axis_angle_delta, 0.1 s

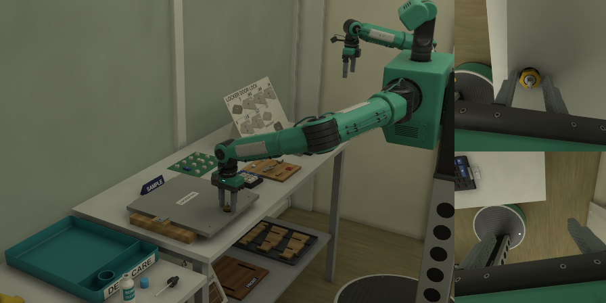R 434 -428 1187, 0 1 -100, 0 -100 -1, 110. L 553 573 925, 0 0 -100, 98 -17 0, 39. Base. Camera -286 2186 1887, 43 -82 -38, -89 -46 0

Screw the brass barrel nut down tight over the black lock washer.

right position: 0.0 0.0 0.0; rotation: 0.99 -0.13 0.04 0.1
left position: -0.1 0.0 0.0; rotation: 0.00 -0.01 1.00 26.5
base: 0.0 0.0 0.0
